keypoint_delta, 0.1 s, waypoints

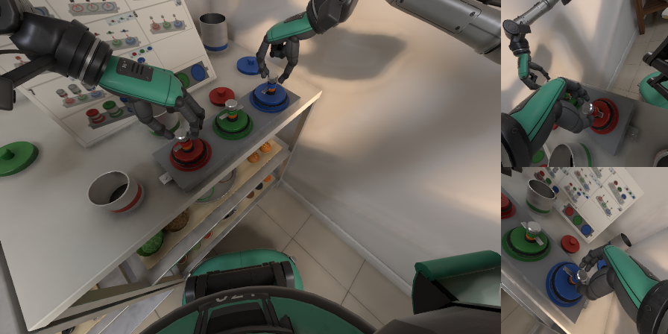R 69 255 421, -6 100 3, -88 -7 48, 30, tips 15 24 124, 24 70 125, 7 70 125, -10 41 62, -22 40 55. L -128 257 222, 7 100 2, -98 8 -16, 31, tips 15 -24 124, 24 -70 125, 6 -70 125, -10 -41 63, -21 -39 57. Base. Camera 352, 3 87 49, 100 -4 0

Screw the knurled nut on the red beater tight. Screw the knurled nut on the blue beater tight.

R502500504506502514485500473t500500500i500501501m500501501r500500501l500500502 L501499497501501484495501526t500500500i500500500m500500500r500500501l500500501 B499500500
